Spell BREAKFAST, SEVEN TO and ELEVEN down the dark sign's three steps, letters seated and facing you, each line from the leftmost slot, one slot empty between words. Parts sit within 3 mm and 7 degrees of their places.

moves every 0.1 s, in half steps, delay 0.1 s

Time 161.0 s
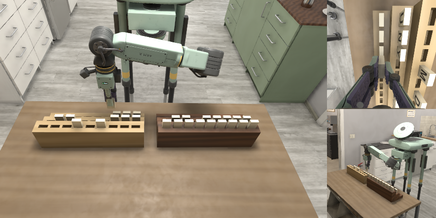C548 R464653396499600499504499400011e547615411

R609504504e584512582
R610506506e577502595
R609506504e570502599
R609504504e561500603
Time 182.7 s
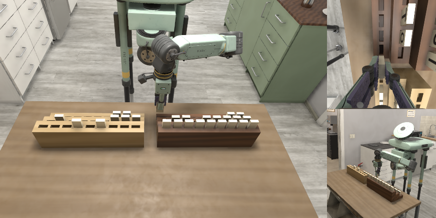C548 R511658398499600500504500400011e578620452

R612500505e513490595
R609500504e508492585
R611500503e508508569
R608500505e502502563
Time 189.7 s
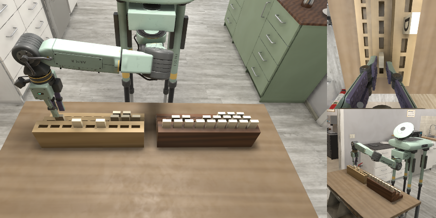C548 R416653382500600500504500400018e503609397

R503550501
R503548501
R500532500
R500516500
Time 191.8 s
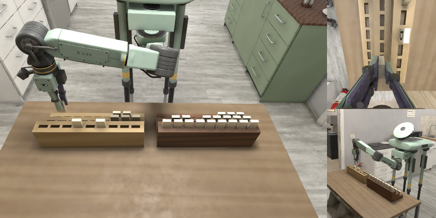C548 R422644383499600500504500400011e507607398

R617496514
R618506515
R617510514e610508543
R617510514
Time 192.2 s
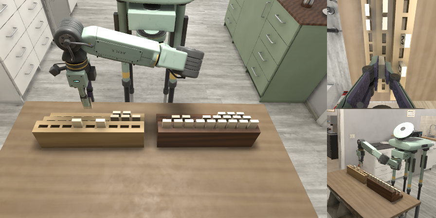C548 R446643386499600499504499400011e528610402

R616508516
R618510515
R620510514e593526566
R617510514e588504586
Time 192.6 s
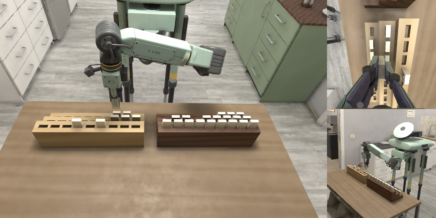C548 R471645389499600499504499400011e550614413

R618510515e583500598
R618508515e574500603
R612508514e564506600
R615508515e556502606
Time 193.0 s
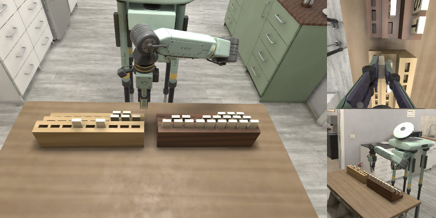C548 R496647392500600499504500400011e567616433

R616510516e545500608
R615510515e534494609
R615508515e526500602
R617508514e517496598
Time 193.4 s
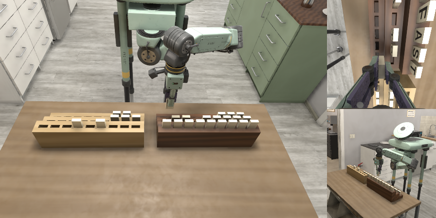C548 R520649395500600500504500400011e578616456

R617508514e514508584
R615508515e507504576
R612516514e503502572
R610524513e502508558
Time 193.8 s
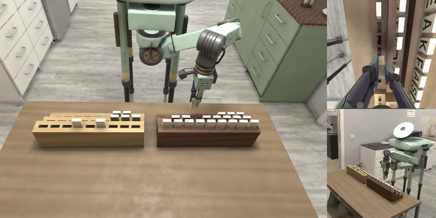C548 R545651398500600500504500400011e581618475

R590548510e500508550
R566568507e501514540
R534564504e505522522
R512548500e507522512
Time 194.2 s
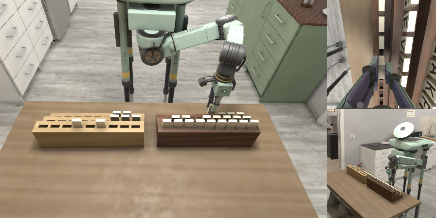C548 R562661401500600500504500400011e581620486

R502526499
hold
R497500499
hold
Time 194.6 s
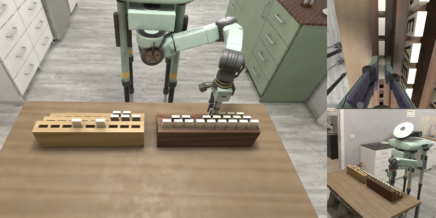C548 R563666401500600500504500400011e582623487

hold
R500500500
R500502500
R500508500
R500512500
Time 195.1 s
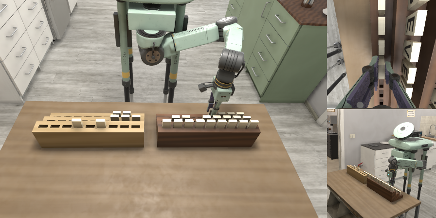C548 R563667401500600500504500400011e582623487

R500512500
R500510500
R500512500
R500512500
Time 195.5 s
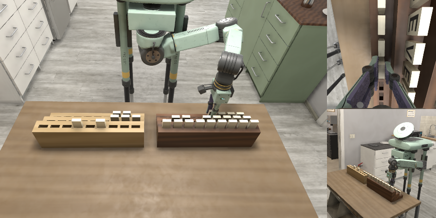C548 R563669400500600500504500400011e582624487

R500512500
R500512500
R500512500
R500508500
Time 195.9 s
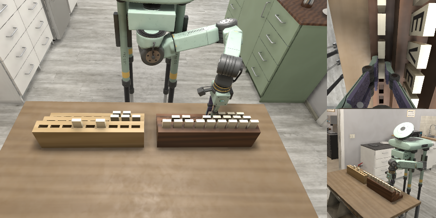C548 R563672401500600500504500400011e583625487

hold
hold
R500502500500500500510
R500502500500500500507
hold
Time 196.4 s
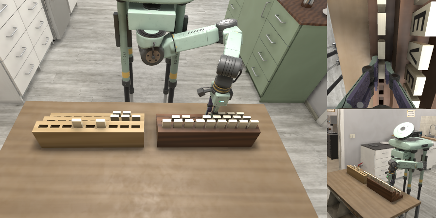C548 R563672401500600500504500400012e583626488

hold
R500494500
R500478500
R496456500
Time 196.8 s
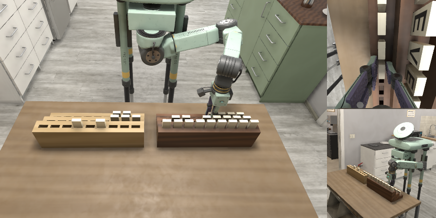C548 R563672401500600500504500400018e583626488

R474436498
R449430498
R420448496
R400468496
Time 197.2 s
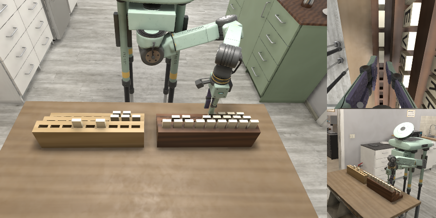C548 R557660400500600499504499400018e581619486

R390486494
R388496495e497492440
R388498495e496494434
R390498494e494500421
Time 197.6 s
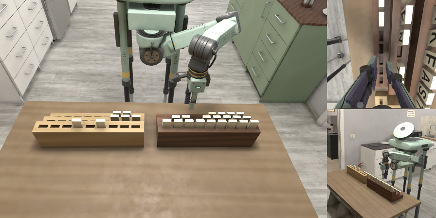C548 R535655399501600500504500400018e579613476

R390498494e488498415
R388500495e477484417
R386498496e471486409
R386498496e463490404
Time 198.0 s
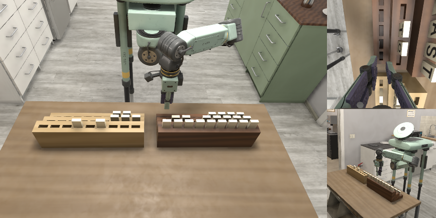C548 R511655398501600500504500400018e576611459

R388500495e457500396
R392504495e453500401
R397516495e449514398
R416530496e456522415
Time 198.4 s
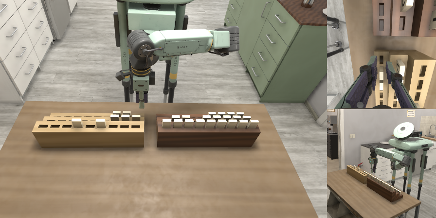C548 R487655397501600500504500400018e566609437

R448538497
R483534498
R498520501
hold
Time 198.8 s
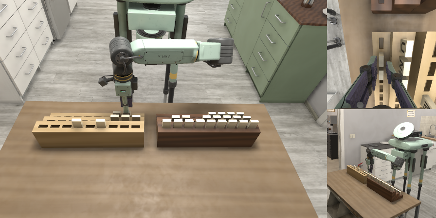C548 R475662397501600500504500400018e560612425

hold
R502502499
R501524497
R499546498
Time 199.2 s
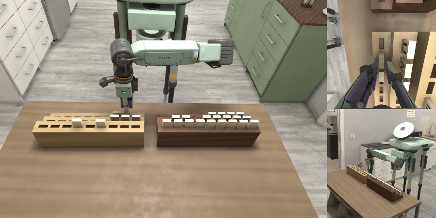C548 R475663397500600500504500400018e560613425

R500546500
R501532502
R501516502
hold
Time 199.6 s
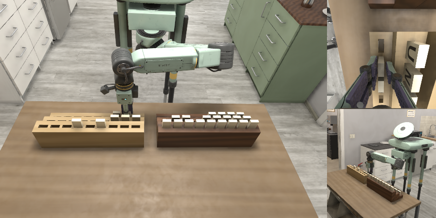C548 R475671397500600500504500400018e561616424

hold
R500500500500500500482
hold
hold
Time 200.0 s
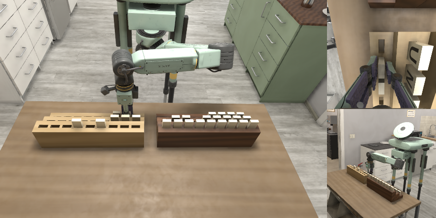C548 R475672397500600500504500400016e561617424

hold
hold
hold
R500496500
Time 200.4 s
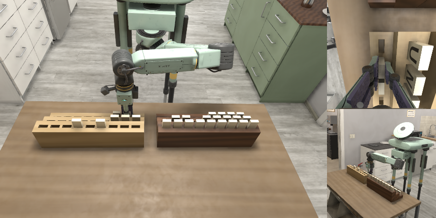C548 R475672397500600500504500400011e561617424

R499482498
R499466498
R500450500
R504446500
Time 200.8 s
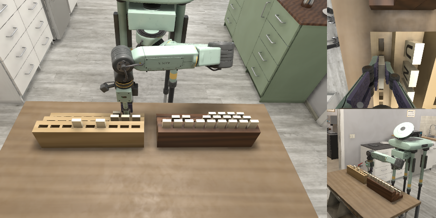C548 R475667397500600500504500400011e561615424

R530454502
R561470503
R589484504
R605492504
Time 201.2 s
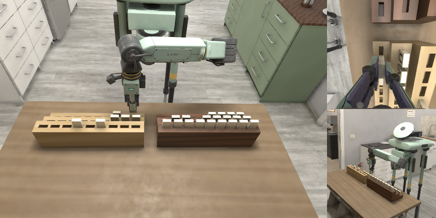C548 R484658397500600500504500400011e565614430

R611498503
R614500504e547512599
R610500506e536498603
R613498507e526492606
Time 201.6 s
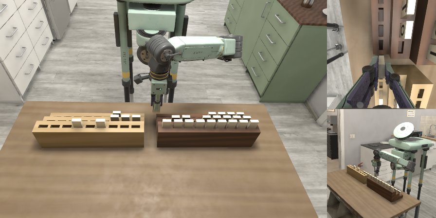C548 R508658398500600500504500400011e577621447

R614500504e520500596
R611500503e510490590
R609500504e508500578
R608504505e503500569
